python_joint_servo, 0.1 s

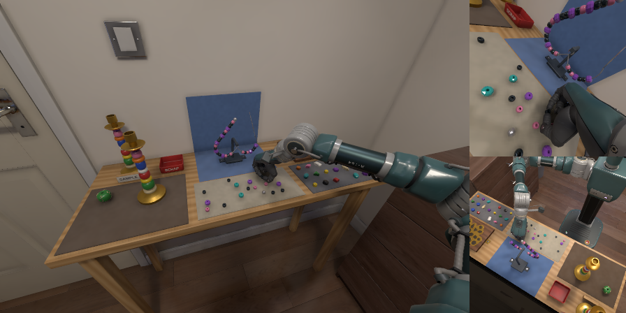R joints 103 72 -100 108 -99 57 -157, 549 -266 -5, -1 0 -100, 96 29 -1, 1, tips 18 35 105, 19 57 107, 7 44 71, -10 40 63, -21 40 57. Torso joints 441. Base. Head -18 33. Camera 137 -31 399, 79 -25 -55, -30 -95 0
arm.servo_j([1.803, 1.249, -1.743, 1.889, -1.727, 0.997, -2.736])
arm.gripper.move(0.001)
arm.move_thumb(0.018, 0.035, 0.105)
arm.move_index(0.019, 0.057, 0.107)
arm.move_middle(0.007, 0.044, 0.071)
arm.move_ring(-0.010, 0.040, 0.063)
arm.move_little(-0.021, 0.040, 0.057)
torso.move(0.441)
base.move(0.000, 0.000, 0.000)
head.move(-0.308, 0.583)

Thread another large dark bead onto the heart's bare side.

arm.servo_j([1.823, 1.245, -1.724, 1.885, -1.705, 1.029, -2.744])
arm.gripper.move(0.000)
arm.move_thumb(0.018, 0.037, 0.104)
arm.move_index(0.018, 0.055, 0.106)
arm.move_middle(0.007, 0.044, 0.068)
arm.move_ring(-0.010, 0.040, 0.061)
arm.move_little(-0.020, 0.039, 0.056)
